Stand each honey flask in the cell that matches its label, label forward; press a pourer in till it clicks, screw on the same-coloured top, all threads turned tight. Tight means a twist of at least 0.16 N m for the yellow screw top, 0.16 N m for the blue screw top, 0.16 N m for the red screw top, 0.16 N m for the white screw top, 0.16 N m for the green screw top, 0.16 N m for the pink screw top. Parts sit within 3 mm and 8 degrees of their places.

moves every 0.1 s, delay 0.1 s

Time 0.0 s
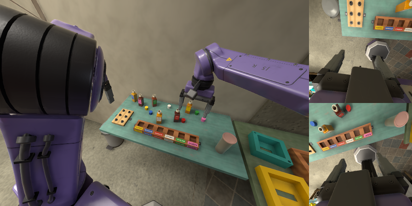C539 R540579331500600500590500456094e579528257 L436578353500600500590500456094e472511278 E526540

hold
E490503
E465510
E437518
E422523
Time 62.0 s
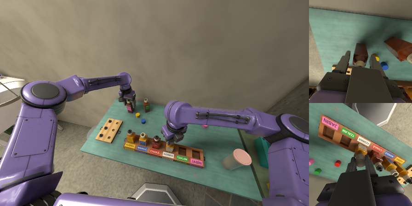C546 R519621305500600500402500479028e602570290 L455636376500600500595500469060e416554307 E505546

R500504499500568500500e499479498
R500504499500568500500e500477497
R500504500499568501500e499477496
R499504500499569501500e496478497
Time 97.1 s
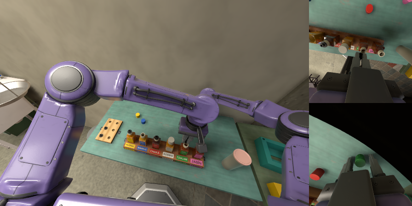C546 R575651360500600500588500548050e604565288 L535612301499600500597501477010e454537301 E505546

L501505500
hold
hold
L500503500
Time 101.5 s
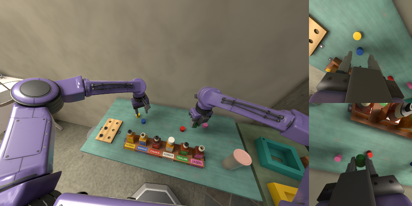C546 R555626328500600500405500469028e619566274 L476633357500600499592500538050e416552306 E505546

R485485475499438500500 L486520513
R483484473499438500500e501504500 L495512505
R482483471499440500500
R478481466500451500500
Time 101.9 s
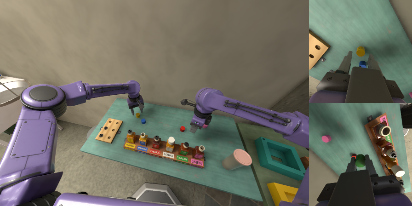C546 R549620319500600500458500409028e619567273 L469641364500600500592500539050e414557307 E505546

R475480461500464500500 L501500499
R475483461499480500500
R479489466499491500500
R486501478
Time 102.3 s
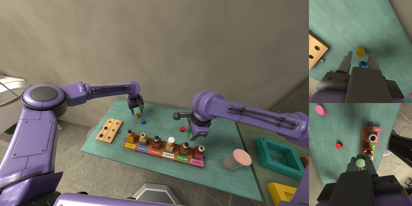C546 R540613304500600501509501400028e618563275 L469642364500600500592500538050e415557308 E505546

R493509489
R498510497
hold
hold
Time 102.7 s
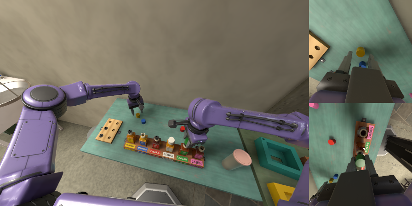C546 R537615300500600500510500401028e617564275 L469642364500600500592500538050e414557308 E505546

hold
L500510500
L501520500
L501526500
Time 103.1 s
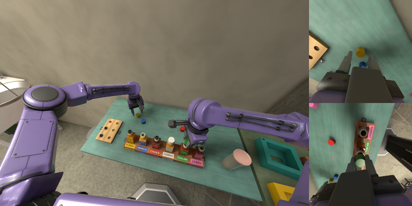C546 R537615300500600500510500401028e617564275 L469645364500600500592500538050e415559308 E505546

R500500500 L500523500
L499515499
hold
L500501500
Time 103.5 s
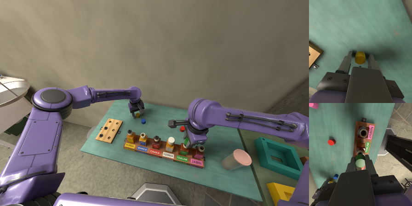C546 R537615300500600500510500401028e617564275 L469651364500600500592500538050e416561309 E505546

Le498504500
hold
hold
hold
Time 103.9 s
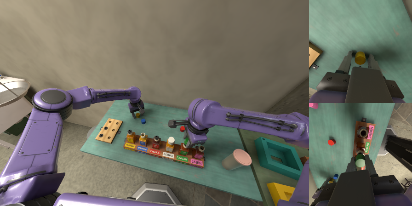C546 R537615300500600500510500400028e617564275 L469651364500600500592500538050e416562309 E505546

L500500500500500500472
hold
L500500500
hold
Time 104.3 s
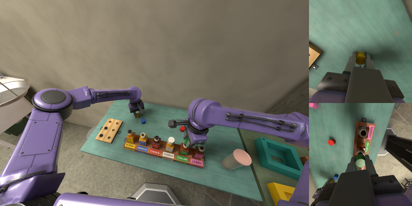C546 R537615300500600500510500400028e617564275 L469651364500600500592500538028e416562309 E505546

L500498499
L500488499500498500500
L500476497500495500490
L499461488500487500500
L499451475500478500500e484465483
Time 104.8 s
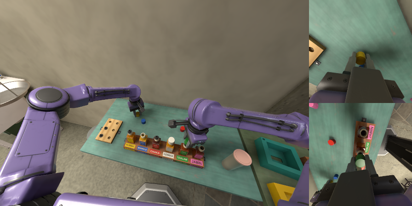C546 R537615300500600500510500400028e617564275 L469644362500600500589500545028e414557307 E505546

L499448460499469500500e480459477
L498452449499464500500e479457471
L497458442499462500500e479457467
L497462438499463500500e481461464
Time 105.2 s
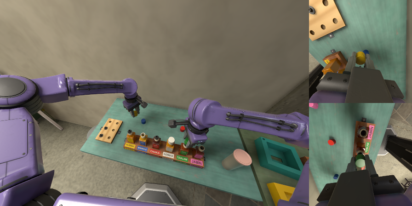C546 R537615300500600500510500400028e617564275 L469627348500600501567499574028e408545300 E505546

L497464437498469500500e482465462
L496467439498477500500e483471462
L497476447499487501500e485480468
L497486458
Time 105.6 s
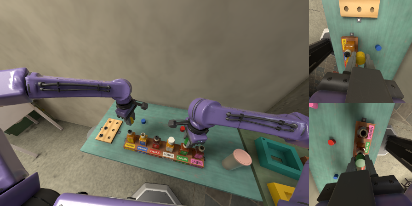C546 R537615300500600500510500400028e617564275 L467613324500600501534499594028e399530283 E505546

L499500474
L499509488
L500511497499500500500
hold
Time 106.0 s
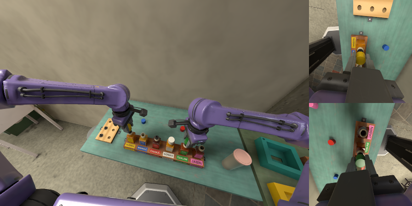C546 R537615300500600500510500400028e617564275 L467614317500600500533500594028e398529280 E505546

hold
hold
R499503500 L501503500
R499507501 L501507500
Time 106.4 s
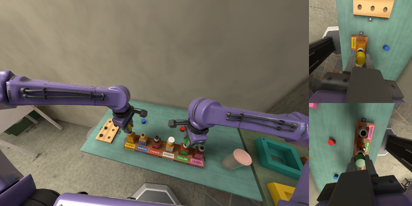C546 R537615300500600500510500400028e617564275 L467615317500600500533500594028e398529281 E505546

R499511501 L501511500
R500514501 L500513499
R500514500 L500514499
R500513500500504500500e501510501 L500513500500504500500e504501505
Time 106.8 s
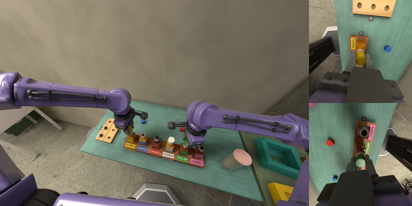C546 R537619300500600500510500400028e617566276 L467620317500600500533500594028e399529283 E505546

R500509500500525500500e500503500 L500510500500524500500e500506506
R500508500500548501500e500495499 L500509500500548500500e492516508
R500508502500563501500e500488497 L500509501499563499500e486525510
R500503502499567501500e499484498 L501509502498568499500e485528511
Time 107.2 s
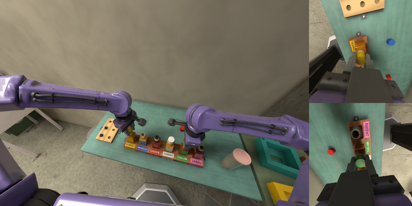C546 R537622301500600500461500408028e617565276 L467622317500600501574500567028e397534285 E505546

R500503500500568500500 L500504501499568500500e487526509
R500503500500569500500 L501504501500568500500e489525508
R500503500499569500500 L501504501500568500500e490524507
R500503500499568500500 L501504501500568499500e491522506
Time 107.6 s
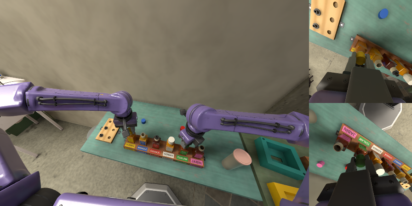C546 R537621301500600500404500472028e616558275 L467622317499600500599501485028e393542288 E505546

R499503500499568500500 L501504501500568499500e492522506
R499503500499568500500 L501504501500568499500e493521505
R500503500499569500500 L501504500500568499500e493521504
R500503500500569501500 L501504500500568499500e493520503
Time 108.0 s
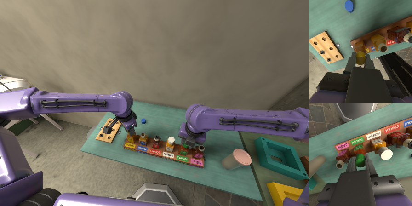C546 R537622301501600500412500547028e615553274 L467622317499600500560500420028e391548290 E505546

R500503500500568501500 L501504500500569499500e494520503
R499503500500568501500 L501504500500569499500e495520503
R499503500500568501500 L501504500500568499500e495518502
R499503500500569501500 L501504500499568499500e497518503
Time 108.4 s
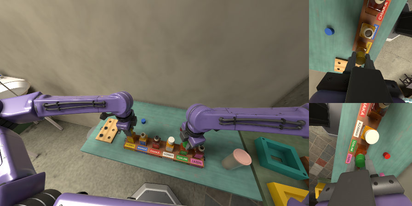C546 R537622301501600500492500600028e612544272 L467622317499600500466500406028e389556291 E505546

R499503501500569501500 L501504500499568499500e496518502
R499503501500569501500 L501504499499568499500e497518502
R499503501500568501500 L501504499499568499500e496516501
R499503501500568501500 L501504499499569499500e496518501
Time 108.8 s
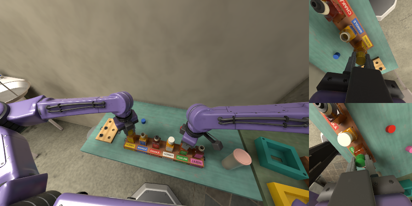C546 R537622300500600500573500569028e608536270 L467622317499600501406499467028e388561292 E505546

R499503501500568500500 L501504500499569499500e497517501
R499503501500569500500 L500504500499568499500e499516501
R500503501500569500500 L500504500499568499500e498515500
R500503501501569500500 L500504500499568499500e498516500
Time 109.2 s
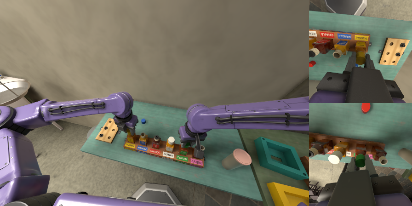C546 R537622300500600500599500487028e601526267 L467622317500600501415499552028e387567293 E505546

R500503501501568500500 L500504500499568500500e499516501
R500503502500568500500 L500504500499568500500e501519502
R500503501500568500500 L500504500499569500500e500521502
R500503501500565500500e477484493 L500504500500565500500e501519501
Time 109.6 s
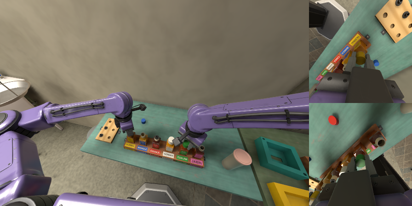C546 R537622300500600500553500415028e591516262 L467622317500600500487500599028e387572293 E505546

R500503501501544500500e471481491 L500504500500544500500e501512501
R501503501500521500500
L500504500500505500500
hold
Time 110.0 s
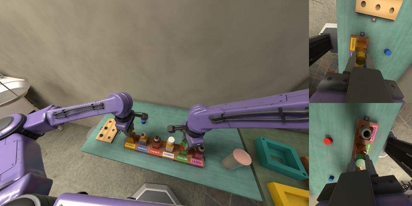C546 R537622301500600500516500401028e584512260 L468622317500600501525499597028e387576293 E505546

hold
R500501501 L500500501
hold
hold
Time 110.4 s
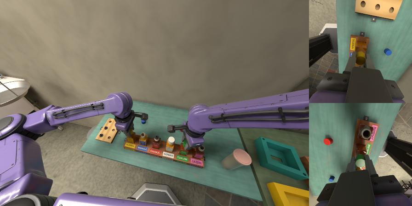C546 R537622300500600500516500401028e584512259 L467622317500600500525499597028e387576293 E505546

hold
R500500500500500500500
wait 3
R500500500500500500510 L500500500500500500510
R500500500500500500509
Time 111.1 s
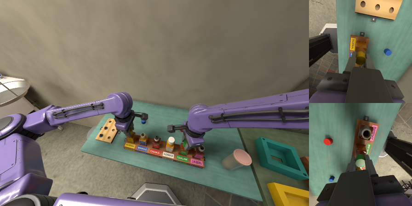C546 R537622300500600500516500401029e584511259 L467622317500600500525500597031e387575293 E505546

hold
R500500500501484500500 L500500500500485500500
R500500500501461500500e521513508 L500500499500461500500
R500500500500442500500 L501499499500441500500
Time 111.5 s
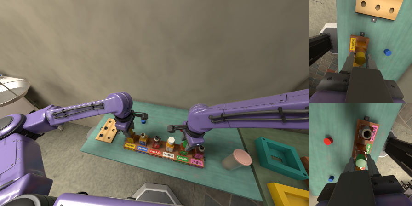C546 R537622300500600500528500404037e587513260 L467622317500600500514500599038e387574292 E505546

R501500500500435500500e534526515 L501499500500434500500e500487500
R501500500500434500500e533528514 L501500500500433500500
R500500500500434500500 L500500500500432500500
R500500500500434500500e525528512 L500500500500432500500
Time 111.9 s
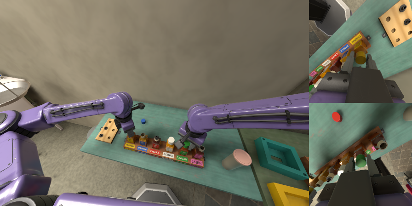C546 R537622300500600500590500456037e599523265 L467622316500600500435500576038e387569292 E505546

R500500500500433500500 L500500500500432500500
R500500500500433500500e521528510 L500500500500432500500e501487499
R500500500500434500500 L501500500500432500500
R500500500500434500500e516527508 L500500500499432500500
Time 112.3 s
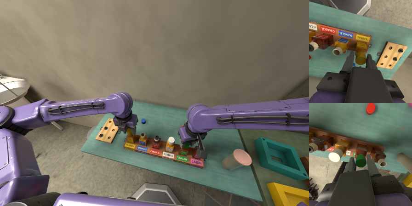C546 R537622300500600500595500531037e605531268 L467622317500600500400500508038e387564292 E505546

R500501500500434500500 L500500500499433500500
R500501500500433500500e512524507 L500500500500433500500e502487498
R500500500501433500500 L501500500500433500500
R500500500501433500500e510522506 L500500500500432500500e504487498
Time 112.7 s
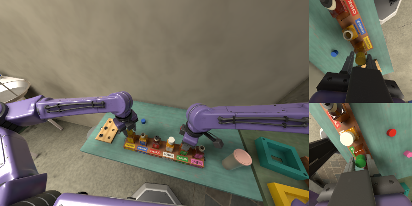C546 R537622300500600499538501593037e611540271 L468622317500600500430500428038e388559291 E505546

R500500500500434500500 L500499500500432500500
R500500500500434500500e507521505 L500500500500432500500e504485498
R500500500500434500500 L500500500500432500500
R500500500500433500500e506520504 L500500500499432500500e505484497
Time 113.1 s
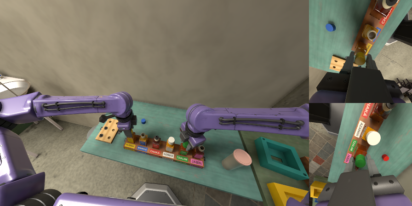C546 R537622300500600500454500589037e614548273 L468622317500600500512500401038e389553290 E505546

R500500500500433500500 L500499500499432500500
R500501500500433500500e504520504 L500500501500433500500e506484497
R500500500500434500500 L499500501500433500500
R500500500500434500500 L499500500500432500500e507482495
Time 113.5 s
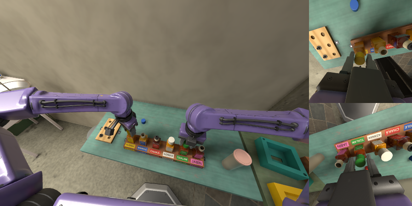C546 R537622300500600500401500510037e616557275 L468622317500600500590500456038e392545288 E505546

R500500500500434500500 L499499499500432500500
R500500500500448500500e503516501 L500500499500432500500e510479494
R500500500500471500500 L500500500500433500500
L500500500500448500500e509484495
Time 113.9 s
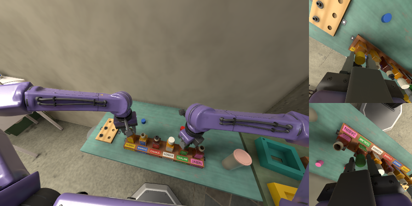C546 R537622300500600500421500439037e616562276 L467622317500600500591500542038e396537286 E505546

R500500500 L500499500500472500500
L500500500500491500500
hold
L500500500500500500500
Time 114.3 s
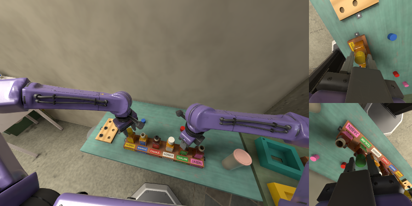C546 R537622300501600500423500436037e617562276 L467622317500600500570500571038e397534285 E505546

R500500500500500501488 L500500500500500500487
hold
R500500500500501500500
R500500500500516500495 L500500500500516500500
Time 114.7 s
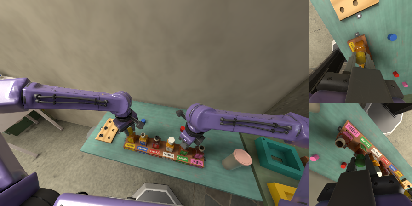C546 R537622300500600500423500436028e617562275 L467622317500600500570500571028e397534285 E505546

R500500500500539500494 L500500500500540500495e492515505
R500500500500558500500 L500500500500559500500
R500500500500566500500e497483498 L501500500500566500500e488523507
R500500500500567500500 L501500500500567500500
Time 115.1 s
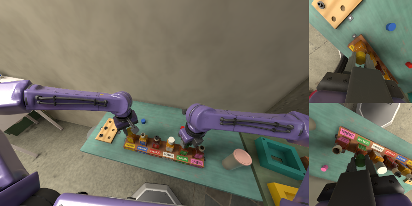C546 R537622300500600500401500484028e616557275 L467622317500600500597500526028e394540287 E505546

R500500500500568500500e497484497 L501500500500568499500e491522506
R500500499500568500500 L501500500500568499500
R499500500500568500500 L500500500500568499500e491521503
R499500500500567500500 L501500500500568500500
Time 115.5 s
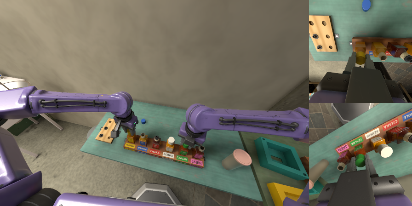C546 R537622300500600500425501566028e614550273 L468623317500600500581500442028e391548289 E505546

R499500500500567500500e494482495 L501500500500568500500e493520505
R500500500501568500500 L501500500500568500500
R500500500501568500500e493481495 L500500499500567499500
R500500500500568500500 L500500499500567499500
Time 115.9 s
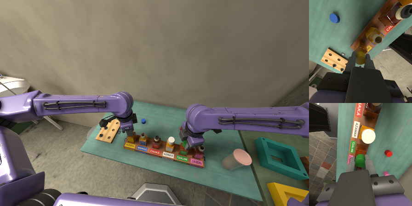C546 R537622300500600500492501600028e612544272 L468622317499600500517500401028e390553291 E505546

R500500500500567500500e490479494 L500500499500568499500e496518502
R500500500500567500500 L501500500499568500500
R500501500500567500500e487477493 L501500500499568499500
R500501500500568500500 L501500500500568499500
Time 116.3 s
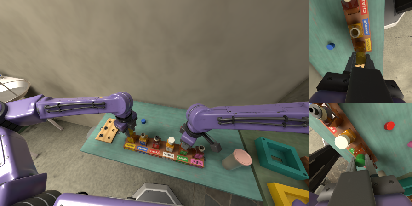C546 R537622300500600500572500569028e608536270 L468622317499600500434500425028e388559291 E505546

R500501500500568500500e483475491 L500500499500568499500e496517500
R500501500500568500500 L500500499500568499500
R500501500500567500500e478474490 L500500500499568499500
R500501500500567500500 L501500500499568499500
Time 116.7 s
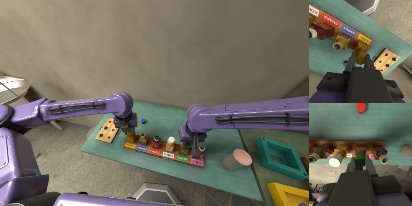C546 R537622300500600500599500488028e602526266 L467622317499600500400499503028e388564292 E505546

R500501500500567500500e472474488 L501500500499568499500e499516501
R500500500500559500500 L501500500500558499500
R500500500500544500500e479485491 L500500500500544499500
R500500500500526500500 L501500500500526499500
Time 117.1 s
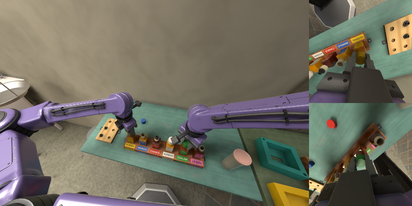C546 R537622300500600500550500413028e589515261 L467623317499600500442499582028e387570293 E505546

R500500500501512500500 L501500499499512499500
hold
hold
L501500499500502499500
